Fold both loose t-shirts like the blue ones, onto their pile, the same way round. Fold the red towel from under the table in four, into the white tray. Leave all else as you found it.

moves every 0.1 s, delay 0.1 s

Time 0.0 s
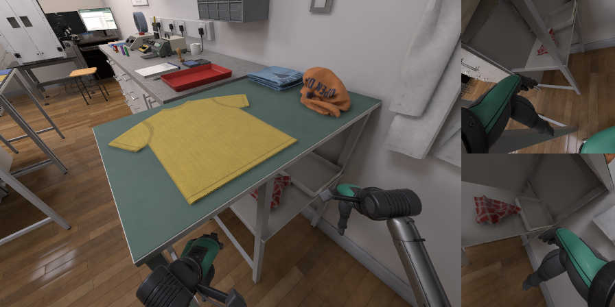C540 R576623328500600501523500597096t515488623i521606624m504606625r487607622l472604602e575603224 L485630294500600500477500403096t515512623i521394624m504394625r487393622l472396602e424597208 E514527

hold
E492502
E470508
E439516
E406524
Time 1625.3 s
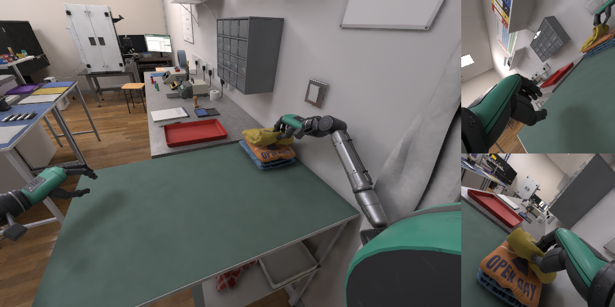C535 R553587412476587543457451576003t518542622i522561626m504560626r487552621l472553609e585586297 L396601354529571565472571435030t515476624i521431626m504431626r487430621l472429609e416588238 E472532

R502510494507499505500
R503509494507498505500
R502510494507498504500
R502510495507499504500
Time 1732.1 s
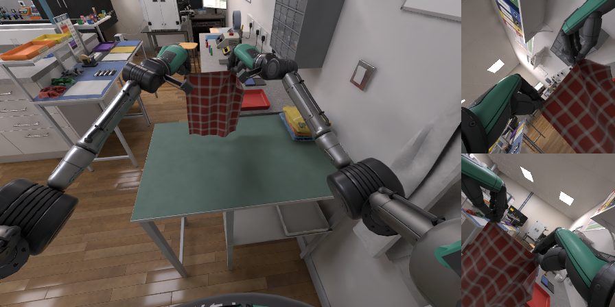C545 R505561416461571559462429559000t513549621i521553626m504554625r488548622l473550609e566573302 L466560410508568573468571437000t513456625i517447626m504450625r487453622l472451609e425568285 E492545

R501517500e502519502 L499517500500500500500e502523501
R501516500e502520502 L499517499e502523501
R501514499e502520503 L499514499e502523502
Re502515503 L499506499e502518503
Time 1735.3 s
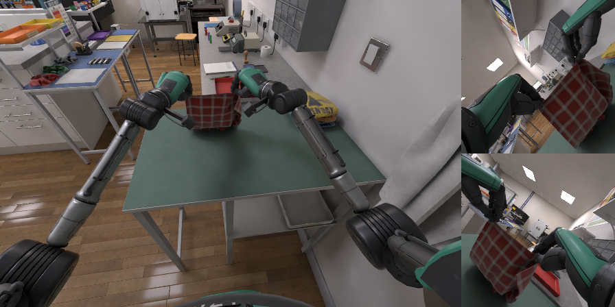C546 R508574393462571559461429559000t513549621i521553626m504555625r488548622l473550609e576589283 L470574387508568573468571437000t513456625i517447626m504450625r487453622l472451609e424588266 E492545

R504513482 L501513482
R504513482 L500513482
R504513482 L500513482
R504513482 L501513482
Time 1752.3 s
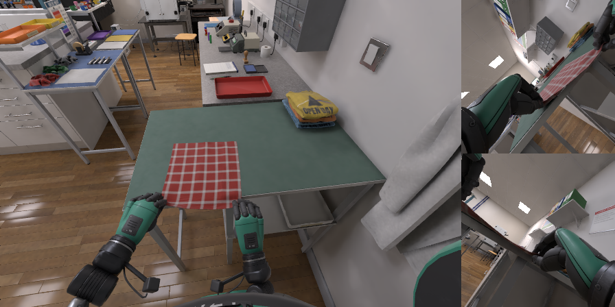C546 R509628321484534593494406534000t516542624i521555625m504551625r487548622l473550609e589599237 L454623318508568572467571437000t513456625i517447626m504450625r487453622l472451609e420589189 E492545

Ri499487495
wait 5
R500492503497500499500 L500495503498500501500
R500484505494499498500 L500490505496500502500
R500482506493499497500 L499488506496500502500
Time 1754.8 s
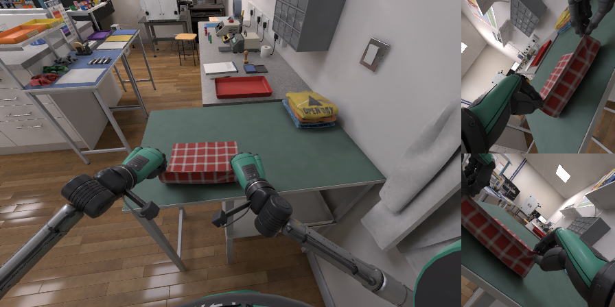C546 R508607341488582556473443578000t516544623i521555625m504551625r487547622l473550609e594595253 L453605338493590542457535417000t513455625i517446626m504450626r487453622l472451609e399586230 E492545

R499494518489499497500 L499495518494500504500
R499494517490499497500 L499494518494500503500
R499495518490498497500 L499495518494501503500
R499497518490498497500 L500497517494501503500
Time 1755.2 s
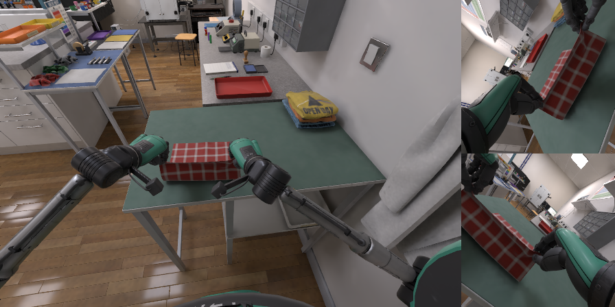C546 R508605348491590542469457585000t516544623i521555625m504551625r487547622l473550609e590593265 L452603346488593533456525414000t513455624i517446626m504449626r487453622l472451609e402586243 E492545

R499500518490498497500 L500500517494500503500
R500502518491498497500e492491524 L499503518494500503500
R500503518491499497500 L499503518494500503500
R500503518491499497500 L499503517494500504500
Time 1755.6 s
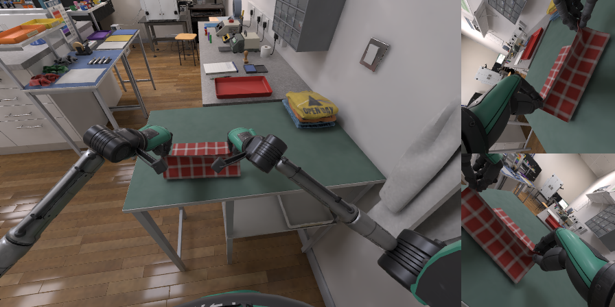C546 R507605356494596528465471589000t516544623i521556625m504551625r487547622l473550609e587590275 L451604353484596524455515412000t513455624i517446626m504449626r487453622l472451609e406584253 E492545

R499502518490498497500 L499503518494500504500
R499502518490498497500 L499503518494500503500
R500503518491499497500 L498503518494500503500
R500507518491499497500 L499506518494500503500
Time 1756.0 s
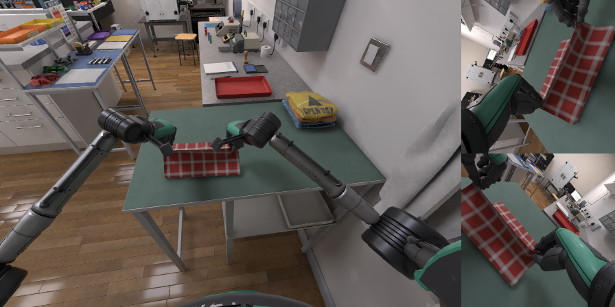C546 R507607363498599514461487591000t516544623i522556625m504551625r487547622l473550609e581587284 L451605361479597515454504411000t513455624i517446626m504449626r487453622l472451609e411582263 E492545

R500510518491498497500 L499510518495500503500
R500512519492498497500 L498512518495500503500
R500513519492499497500 L498512518495500504500
R500513519492499497500 L498512518495500504500
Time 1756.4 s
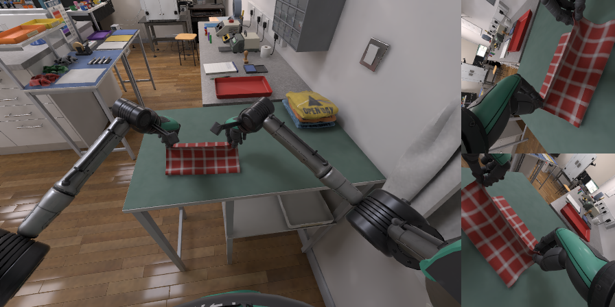C546 R507610370502600502459499591000t516544623i522556625m504551625r487547622l473550609e576584290 L451609368476597508454495411000t513454624i517446626m504449626r487453622l472451609e415580269 E492545

R500512517492499497500 L498511517495500503500
R501508511 L498507511
R502503504499500499500
hold
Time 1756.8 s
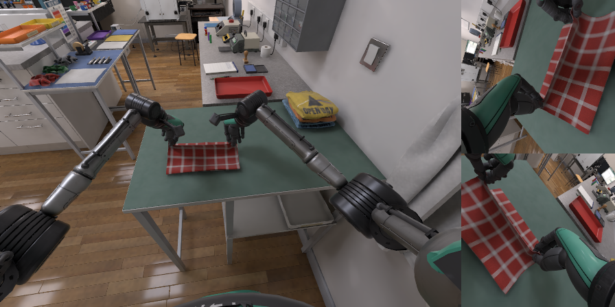C546 R506615376505599491457511590000t516544623i522556625m504551625r487547622l473550609e569580295 L450614374472596501454487412000t513454624i517445626m504449626r487453622l472451609e421576276 E492545

hold
hold
hold
R501505504499500499500 L498505504499500501500
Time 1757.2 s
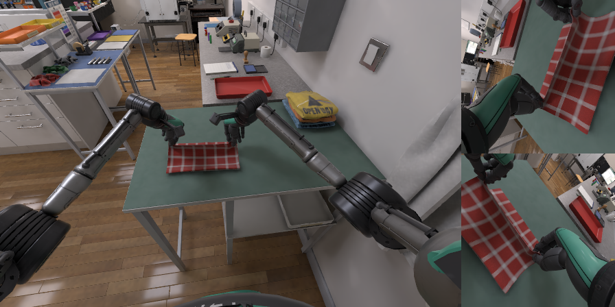C546 R506614376505599491457511590000t516544623i522556625m504551625r487547622l473550609e569580296 L450613374472596501454488412000t513454624i517445626m504449626r487453622l472451609e421576276 E492545

R501508507498500498500 L497508508
R501509509497500498500 L498509510498499501500
R502509510497500499500 L498510510498499502500
R502510510498500499500 L498510510499500502500
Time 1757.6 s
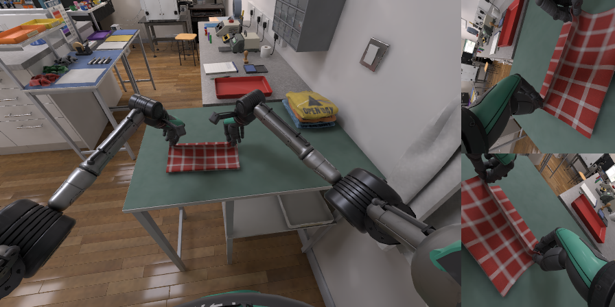C546 R506617378507599488457514589000t516545623i522556625m504551625r487547622l473550609e566578297 L450616377471596499455485412000t513454624i517445626m504449626r487453622l472451609e424575279 E492545

R502509509498500498500 L497510509499500501500
R501509508 L497509508
R502508507 L497509507
R502509506 L497509506
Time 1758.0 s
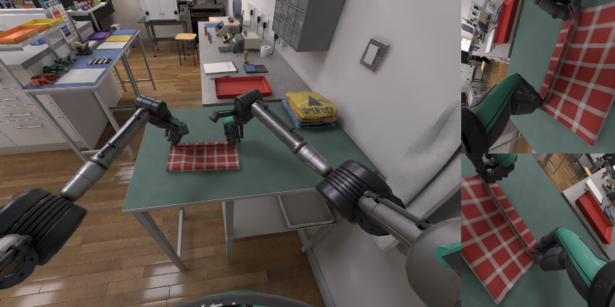C546 R506620382508598484457518588000t516545623i522556625m504551625r487547622l473550609e561575300 L450620381470595497455483412000t513454624i517445626m504449626r487453622l472451609e428573282 E492545

R502508506 L497508506500500501500
R502506504 L498505504
hold
hold
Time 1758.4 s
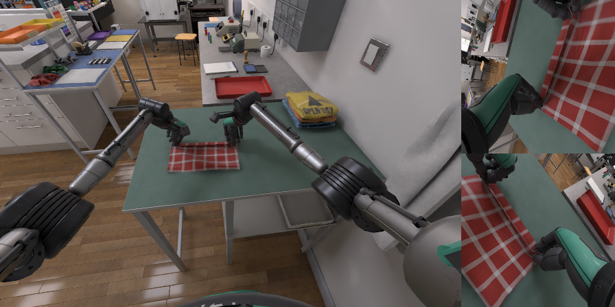C546 R505623385508598484457518588000t516545623i522556625m504551625r487547622l473550609e559574301 L450623383470595496455482413000t513454624i517445626m504449626r487453622l472451609e430572284 E492545

hold
hold
hold
hold
